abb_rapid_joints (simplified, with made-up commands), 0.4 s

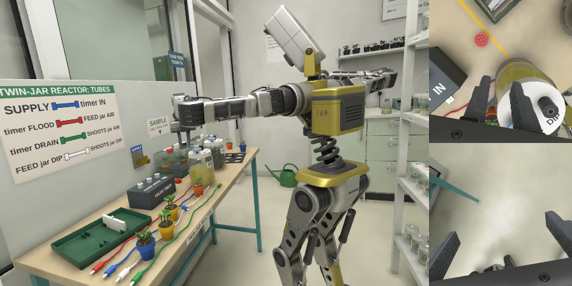R joints 50 99 -32 135 -94 84 55, 347 -372 249, 41 -11 -91, -26 -96 0, 110. L joints 83 87 -75 104 -89 92 3, 384 451 187, 10 -2 -99, -25 -97 0, 26. Torso joints 441. Base. Camera -611 801 408, 87 -44 -21, -47 -88 -10
T_ROB_R: MoveAbsJ [49.8,99.3,-32.4,135.1,-93.5,83.6,55.0], v10, fine, tool0;
T_ROB_R: g_MoveTo 110.0;
T_ROB_L: MoveAbsJ [82.8,87.2,-74.8,104.0,-88.8,92.0,2.5], v10, fine, tool0;
T_ROB_L: g_MoveTo 25.9;
Set_torso [440.7];
Set_base [0.0,0.0,0.0];

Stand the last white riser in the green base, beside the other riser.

T_ROB_R: MoveAbsJ [49.8,99.4,-32.5,135.2,-93.5,83.4,55.1], v10, fine, tool0;
T_ROB_L: MoveAbsJ [85.0,75.1,-75.8,106.1,-89.0,97.8,8.7], v300, fine, tool0;
